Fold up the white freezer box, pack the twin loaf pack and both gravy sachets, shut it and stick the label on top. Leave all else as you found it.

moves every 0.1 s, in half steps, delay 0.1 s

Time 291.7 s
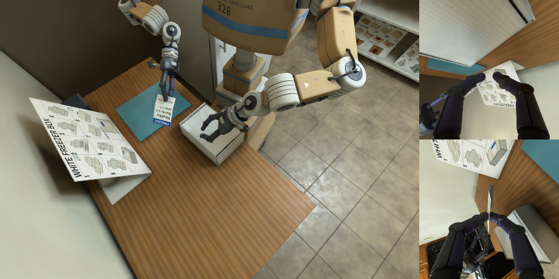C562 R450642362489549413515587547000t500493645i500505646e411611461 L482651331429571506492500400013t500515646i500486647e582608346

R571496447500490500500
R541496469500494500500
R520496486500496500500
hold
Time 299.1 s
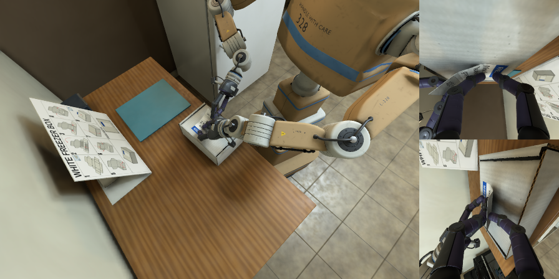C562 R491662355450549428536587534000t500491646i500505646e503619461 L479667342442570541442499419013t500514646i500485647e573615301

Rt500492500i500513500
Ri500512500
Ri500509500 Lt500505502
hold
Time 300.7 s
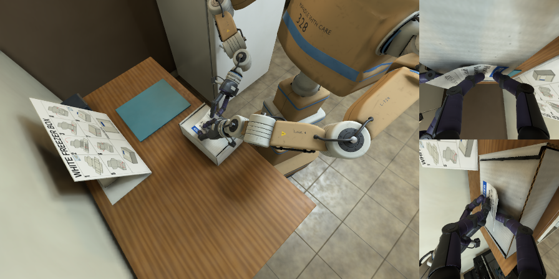C562 R492662355450549428536587534018t500482646i500518647e503619461 L479667343441570541441499419014t500515646i500484647e574615301

R513496513i500498499 Lt500506502
R518494516
R524494519i500497498 Lt500507502
R526494522
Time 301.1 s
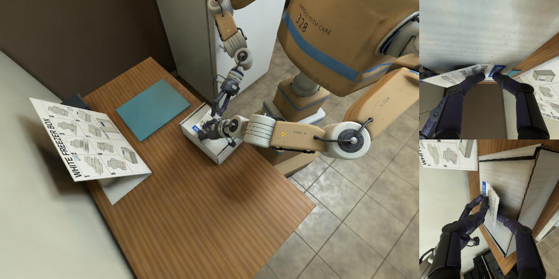C562 R493662357450549428536587534019t500482646i500519648e502619462 L479667343442570542441499419012t500513646i500485647e574615301

R525494521i500496497
R521494519
R512496511
Lt500507502
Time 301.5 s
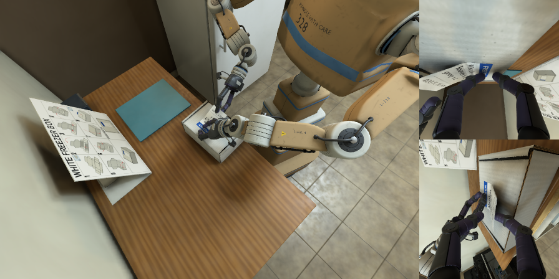C562 R497661361450549428536587534016t500482646i500516646e502619465 L480667343442570542441499419013t500515646i500485647e574615301

hold
Ri500500499
Ri500501500
L503502497
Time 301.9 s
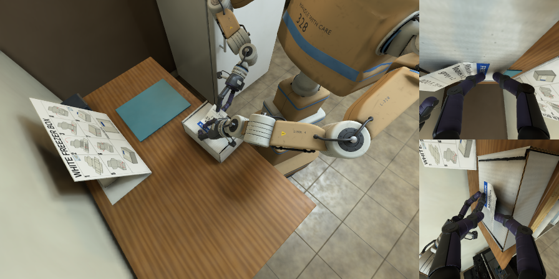C562 R497661361450549428536587534016t500482646i500515646e502619465 L479667343442570542441500419013t500515646i500485647e573615301

L503492497
L506480501t500507502
Ri500501501 L511470507
R501496502 L516468513500498500500t500497500
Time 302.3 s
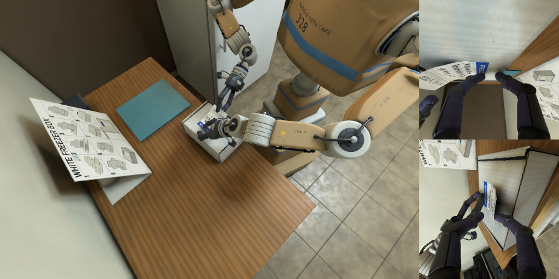C562 R497661361450549428536587534017t500482646i500516646e502619465 L480666342442570541442500419019t500521647i500485647e573614301

R497496497 L518474516t500494499
R492494491 L516484513
R487494487 L509492505t500497499
R487492487
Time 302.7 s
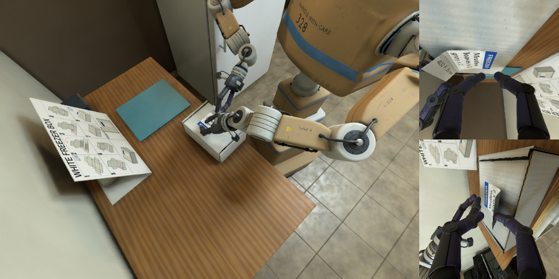C562 R496661360450549428536587535018t500482646i500517647e502619464 L482661345442570541442500418015t500517647i500485647e575614299

R488492489
R494494492
hold
hold
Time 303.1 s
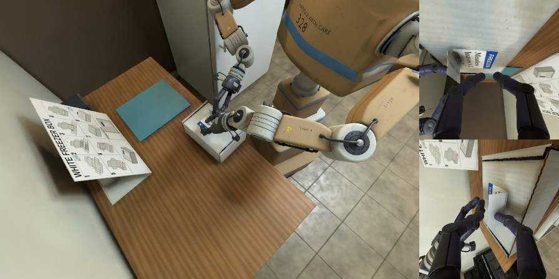C562 R494660358450549428536587535018t500482646i500517647e502619463 L483661345442570541442500418014t500516646i500485647e575614299

hold
hold
hold
hold
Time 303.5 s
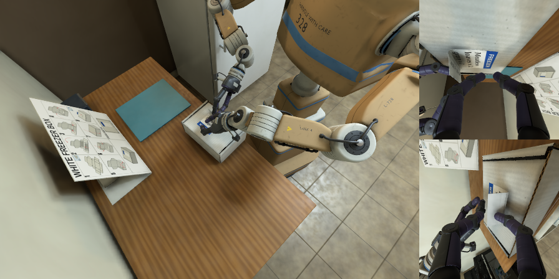C562 R494660357450549428536587534018t500482646i500517647e502619463 L483661345442570541442500418014t500516646i500485647e575614299

hold
R505500506 L513498494
R509502511500498500500t500504500i500495500 L526500484
R513502513 L536500478
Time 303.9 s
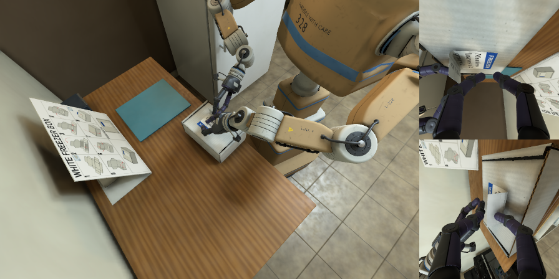C562 R494660358450549428536587534018t500482646i500517647e502619463 L484661344442570541442500418014t500516646i500485647e576614298

R514504514t500500501i500499500 L541502474
R513504513t500504499i500494498 L539506475
R512504511t500504500i500495500 L533512481
Rt500505500 L525518487
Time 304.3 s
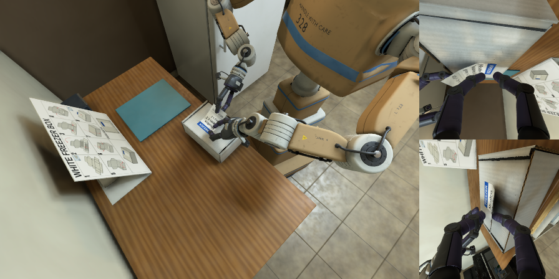C562 R497661360451549428536587535009t500487646i500512646e502619465 L491662339442570541443500418014t500516646i500485647e582616293

Rt500504501i500497501 L518522493
R501498502t500504500i500495500 L510520497
Rt500505500i500495500 L506514501
Rt500504499i500494498 L504508502
